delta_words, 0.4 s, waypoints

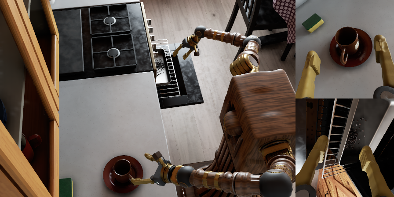R 200 1601 1413, -50 86 -7, -85 -50 -13, 60. L -19 1254 532, -75 55 37, 44 0 90, 100. Camera 2330, 0 83 56, 100 0 0

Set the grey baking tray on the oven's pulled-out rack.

done
